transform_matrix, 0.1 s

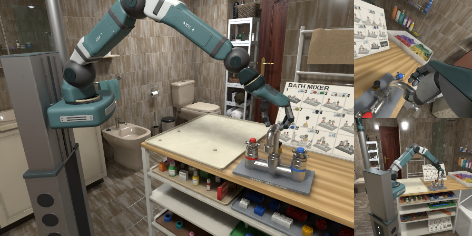R 711 -241 1093, 12 15 -98, 80 -60 0, 25, tips 15 27 124, 24 66 125, 7 67 125. Base. Camera 358 -923 1359, 6 95 -31, 100 -8 -4
matrix: 0.586 0.801 0.120 0.711 0.787 -0.598 0.153 -0.241 0.195 0.005 -0.981 1.093; gripper: 0.025; thumb: 0.015 0.027 0.124; index: 0.024 0.066 0.125; middle: 0.007 0.067 0.125
base: 0.000 0.000 0.000

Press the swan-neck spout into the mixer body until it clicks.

matrix: 0.585 0.802 0.120 0.711 0.787 -0.598 0.154 -0.240 0.195 0.005 -0.981 1.087; thumb: 0.015 0.026 0.124; middle: 0.007 0.068 0.125
